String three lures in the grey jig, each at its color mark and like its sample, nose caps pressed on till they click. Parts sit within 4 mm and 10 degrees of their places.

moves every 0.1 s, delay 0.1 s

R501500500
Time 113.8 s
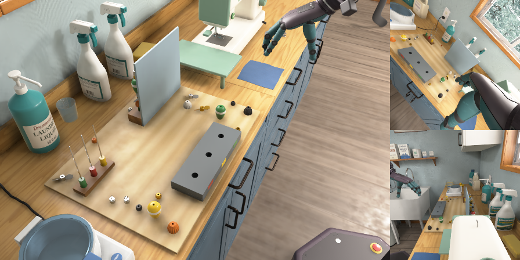C544 R561616443500600500402500521096t515488623i521606624m504606625r487607622l472604602e634507392

B503498500
B511492500
B522483500
B533475500
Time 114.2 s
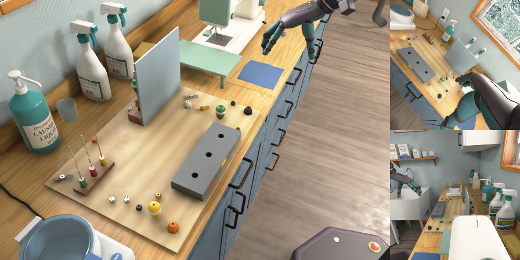C544 R558616446500600500402500521096t515488623i521606624m504606625r487607622l472604602e630507396

R498501504 B542469500
B549464499
B552462499
B553461500
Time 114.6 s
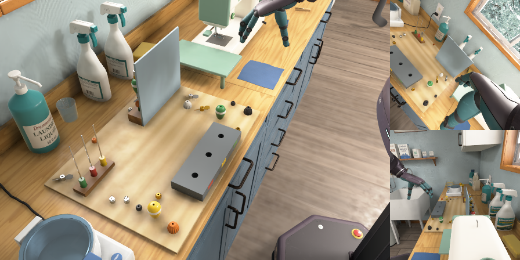C544 R542616465500600500402500521096t515488623i521606624m504606625r487607622l472604602e615507414

B551463500
B547466500
B539471499
B530477500
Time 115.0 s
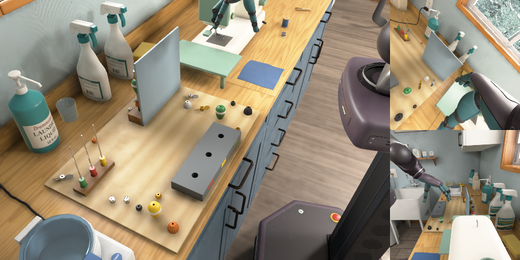C544 R525617484500600500402500521096t515488623i521606624m504606625r487607622l472604602e599507432

B519485500
B508494500
hold
hold
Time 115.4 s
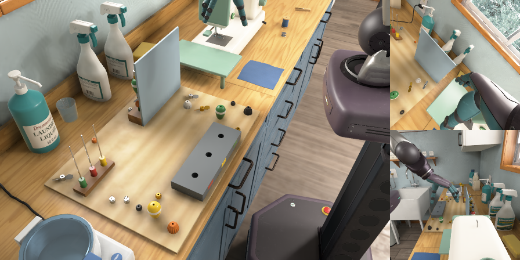C544 R522616488500600500402500521096t515488623i521606624m504606625r487607622l472604602e595507436

hold
hold
hold
hold
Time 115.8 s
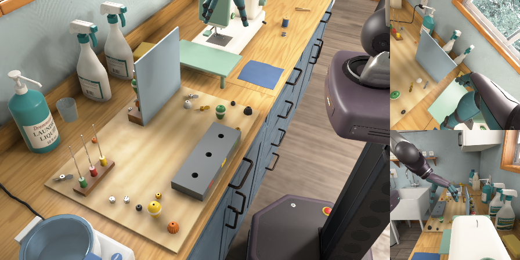C544 R522616488500600500402500521096t515488623i521606624m504606625r487607622l472604602e595507436

hold
hold
Ri499500500m500493500r500499500
Ri497500500m500467494r500480501l501492504
Ri495500500m501445473r501448487l503463506
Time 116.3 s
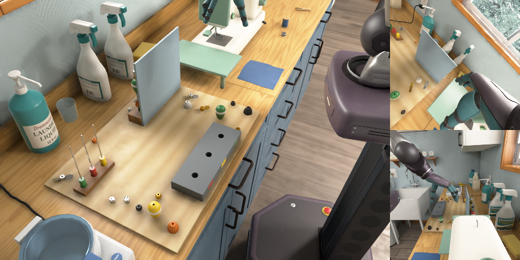C544 R522616488500600500402500521096t515488623i520606624m504593625r487601622l472602603e595507436

Ri495500500m502450457r502438457l507439486
Rm502474462r502460447l506448460
Rl504475456
Rm500498493r501499488l500497472
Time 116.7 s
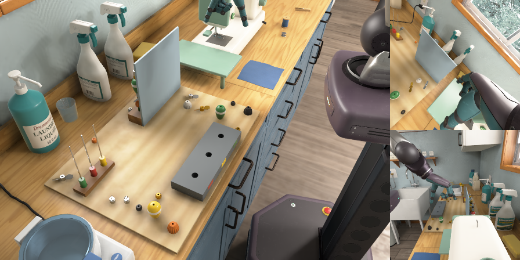C544 R522616488500600500402500521072t515488623i515605624m506544579r490540569l479538566e595507436

Rm500499494r500500498l500500492
Rr500500498l501500498
R500501497500501500500t500510502i500484502r500500497l501500498
R497503491500502500500t500512502i500483502
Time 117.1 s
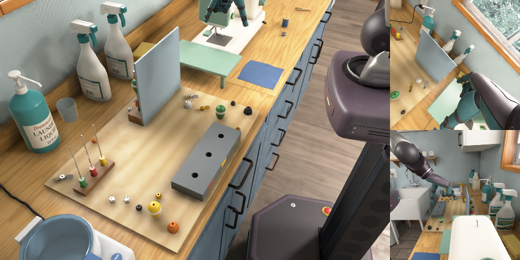C544 R522616488500600500402500522067t515490624i515601625m506543574r490540568l479538561e595507436

R491508480499505500500t500514501i500486501
R484515465498508501500t500510500i500489500
R478521452497511501500t500509500i500490500
R472526443496513501500t500509500i500490500
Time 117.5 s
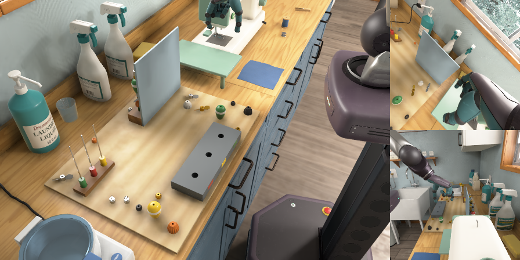C544 R518620480500600498404500528042t515506625i515582626m506543574r490540567l479539560e594507435

R467528440496514502500t500509500i500489500
R462528439495513502500t500508500i500488500
R459528440494512503500t500509500i500487500
R457527442493511504500t500509499i500493499
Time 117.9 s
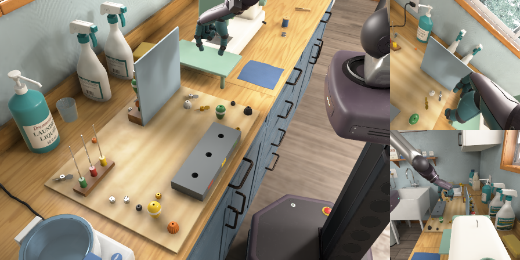C544 R505630459497600493409500542021t515518625i515566626m506543574r490540567l479539560e586509434

R455527443492511505500t500511499i500494499e459516516
R454526444491510505500t500511500e457519517
R452525445491510506500t500506499i501492498r500501499l500500499
R452525444491509506500t500501500i500499500
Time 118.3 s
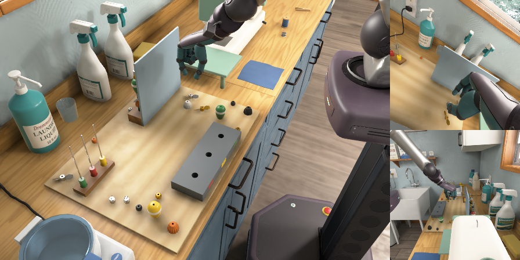C544 R492637444492599486414500551008t515529624i516561625m506543574r490540566l479539560e572514438

R451525445491509506500t500508498i501494498
R450525446491509507500t502522493i503483493m500500497r500500497l500501498
R449525447491509507500t500502500i500500501m500501500r500500501l500500501
R448525449491509508500t501507498i501494499m500500499r500500499l500500499
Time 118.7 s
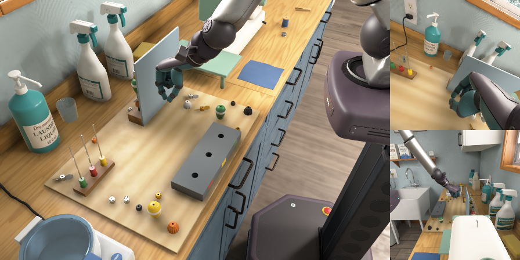C544 R476645427484596478419500559000t516539622i517552622m506543572r490540564l479539558e557523438

R447524451490508508500t499492503i498510503m500500502r500500502l500500501
R445524454490507509500r500500501
R443524460490506509500
R442524467490505509500
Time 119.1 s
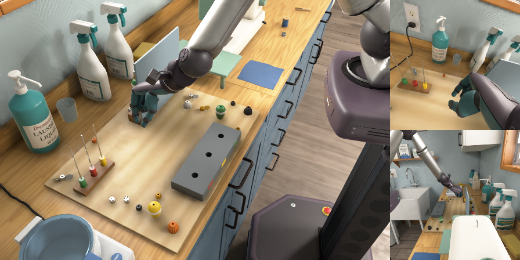C544 R459652412474592470424500565004t515532624i516561625m506543574r490540566l478539559e543536436

R448523476491503508500
R460521483493502506500
R475517489
R487510494498500503500
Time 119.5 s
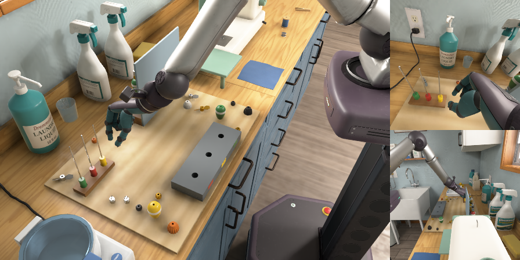C544 R444660405467587463426501567006t515532625i515561625m506543574r490540566l478539559e534548434

hold
hold
hold
hold
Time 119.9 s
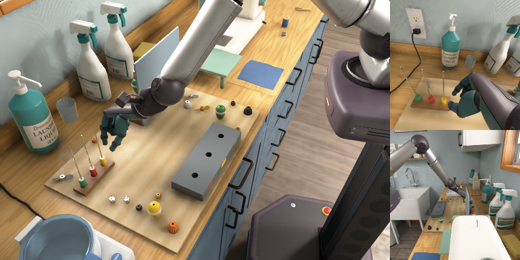C544 R443660404466587463426500567006t515532625i515561625m506543574r490540566l478539559e533550435

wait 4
R503499502
hold
hold
R502498501
hold
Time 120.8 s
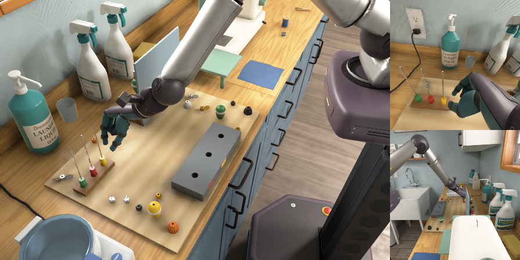C544 R444660405466587463426500567006t515532625i515561625m506543574r490540566l478539559e533550435

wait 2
R498503498t500496500i500505500
R495508494
R492515490
R490519488
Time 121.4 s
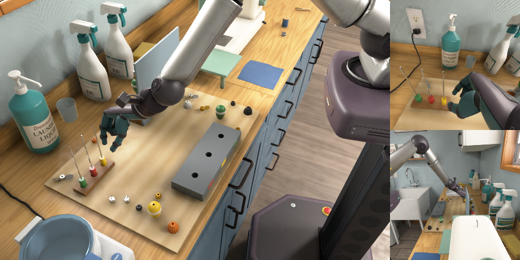C544 R443662404466587463426500567011t515528625i516565625m506543574r490540566l478539559e532552434

R491520489
R492518492500501500500
R495512495
R498506497
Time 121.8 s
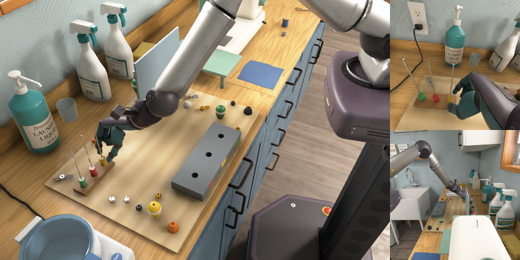C544 R440668400466587463426500567012t515528624i516566625m506543574r490540566l478539559e529558431

hold
hold
hold
Rt500506500i499497501
hold
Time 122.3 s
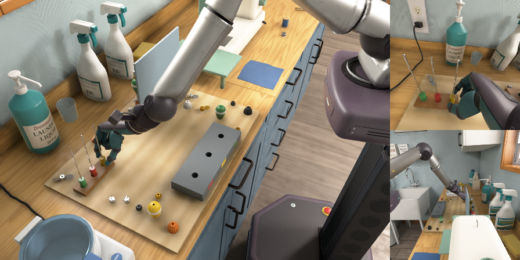C544 R439669400466587463426500568012t515528624i516566625m506543574r490540566l478539559e529558431

Rt500506500i500495500
Rt500505500i501493500
Rt500505500i501493500
Rt500503499i500496499
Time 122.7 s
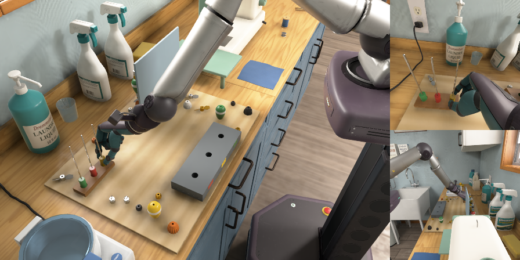C544 R439669400466587463426500568003t515534625i515561627m506543574r490540566l478539559e529558431

Rt501508497i501493497m500500497r500500497l501500498
hold
R501498501t501510497i502491497m500500497r500500497l501500497
R501492501m500500497r500500497
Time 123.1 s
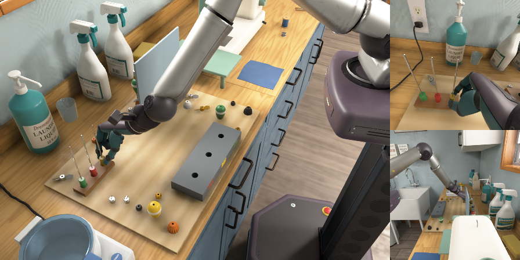C544 R439669400466587463426500568002t515535624i516561626m506544572r490540563l479539557e529558431

R503485501m500500497r500500497l500500498
R508476502m500500497r500500497l500500498e509481506
R516470504
R530472507t501509498m500500497r500501498l500501498
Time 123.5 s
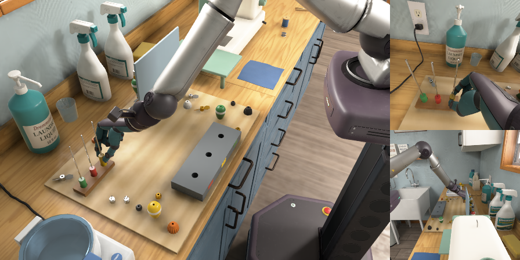C544 R440665400466587463426500568002t515535624i516561626m506544568r490540560l479539555e531554432

R545480509
R558491511
R566499513m500501498r499501499l500501499
R571502514
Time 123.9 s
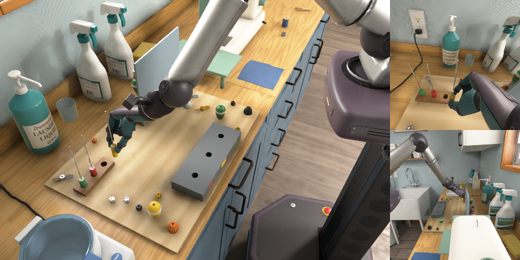C544 R453659402466587464426500568002t515535625i516561626m506544566r490541559l479540553e536545437

R573501514
R573496514
R573492513e522479521
R573489512
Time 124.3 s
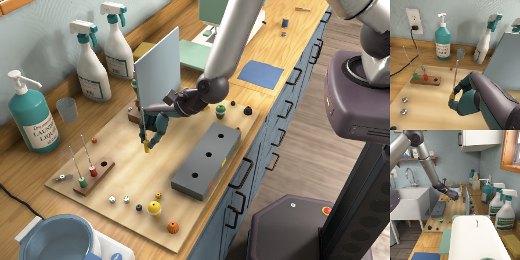C544 R474659407466587464426500568003t515535625i516561626m507545564r490542558l478541552e542538443

R573489512
R573491511
R572494511
R567498508
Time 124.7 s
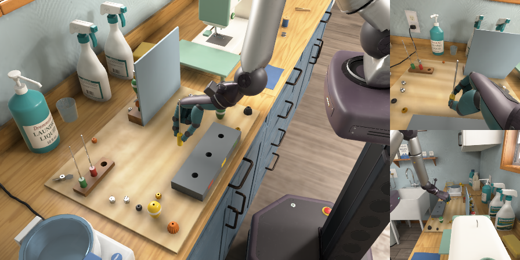C544 R496656410466587464426500568003t515535625i516561626m507545564r490542558l478541552e548533447

R559501505
R542505501
R526506497
R513505496
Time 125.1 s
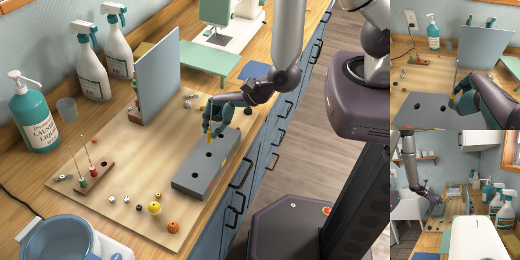C544 R513657412466587463426500568003t515535625i516561626m507545564r490542558l478541552e548534448

hold
R503501499t502509497r500501499
hold
hold
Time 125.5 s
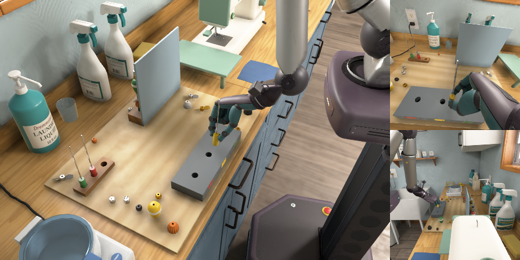C544 R515658411466587463426500568003t516535625i516561626m507545564r490542557l478541552e547535447

hold
hold
R498501497
R495502493
R492503489
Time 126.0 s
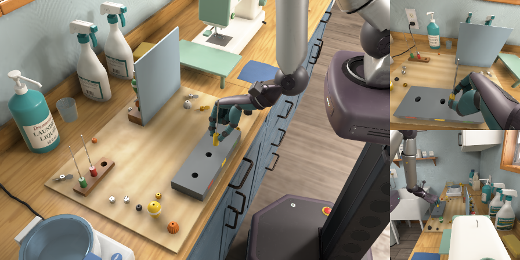C544 R514658410466587463426500568003t516535624i516561626m507545564r490542557l478541552e546535447

R490503487
R490503488
R492503489
R495504493
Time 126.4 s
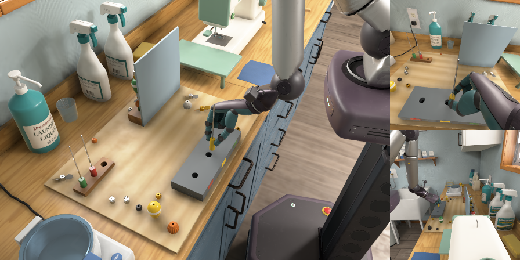C544 R511659406466587463426500568003t516535624i516561626m507545564r490542557l478541552e544537444

R498505496
R499506499
R500507500
R501510501
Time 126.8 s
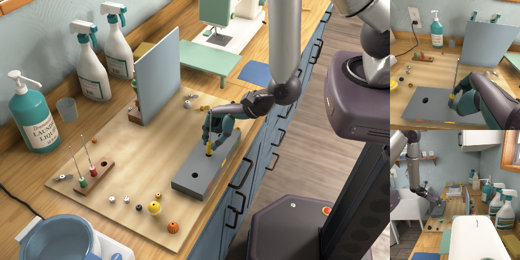C544 R510661405466587463426500568003t516535624i516561626m507545564r490542557l478541552e542539443

R502511501
R501512501
R501512501e489516503
R501509501
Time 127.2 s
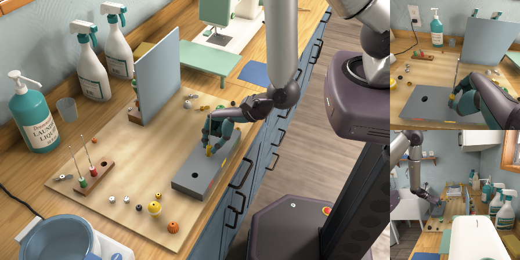C544 R510664405466587463426500568003t516535624i516561626m507545564r490542557l478541552e539543443

hold
hold
hold
hold
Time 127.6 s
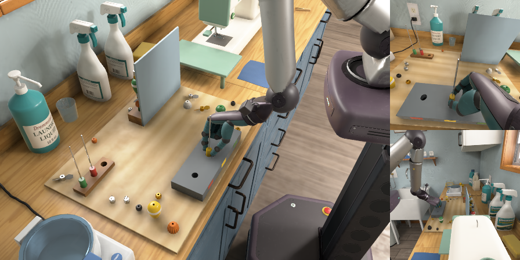C544 R510666405466587463426500568003t516535624i516561626m507545564r490542557l478541552e538545444

Rt501505499i500495499
R502498501t500499500i500499500
R504494503t500498500i500502500
R507490507t500496500i500504500
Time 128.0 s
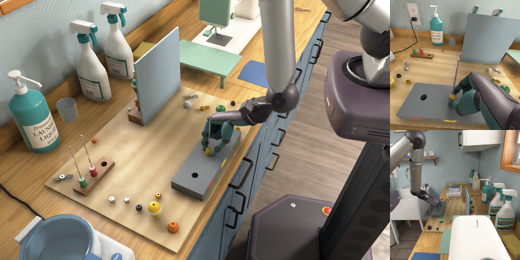C544 R510666405466587463426500568005t516533625i516562626m507545564r490542557l478541552e538544444

R512488517t500494499i500506499m500500502r500500502l500500502
R515489527i499504500m500499505r500500503l500500503
R510493530t499497500i499501500m500500504r500498506l501498505
R498497527m500499506
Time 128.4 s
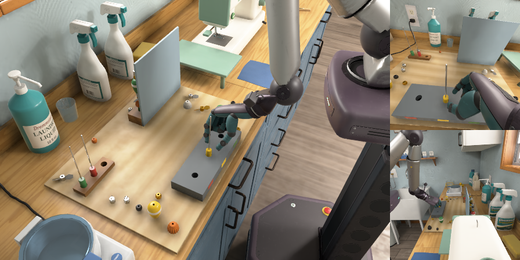C544 R513663411466587463426500568013t515527624i515567626m507544568r490542561l478540555e542540448

R477499518m500500505r500500502l501499503
R458498509m500499504r500500502l500500502
R443496501m500500502r500500502
R435494496
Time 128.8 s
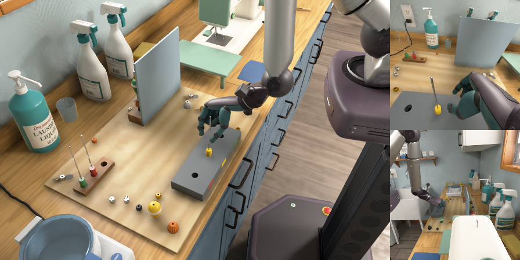C544 R501662415466587463426500568012t515527624i515566626m507543573r490541565l478539559e545538450

R431493492r500499501
R429493490
R428492488e490506483
R429492486
